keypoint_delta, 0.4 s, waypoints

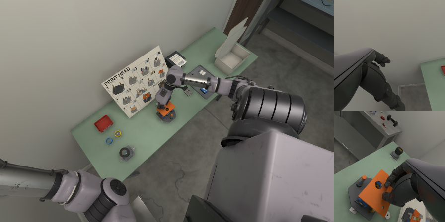R -12 790 359, -1 100 -1, -62 -1 -78, 14, tips 15 33 124, 22 59 125, 5 64 125, -12 43 55, -28 40 51. L -465 415 -6, 0 100 0, 92 0 -40, 96, tips 15 12 123, 26 -105 124, 5 -106 125, -16 -106 122, -40 -102 103. Base. Head -66 68. Camera 1764, 0 93 38, 100 0 0

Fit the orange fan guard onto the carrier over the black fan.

R500504500492500489508500511t500509498i500498499m500491496r500500500l500500501 B500500500 E501500
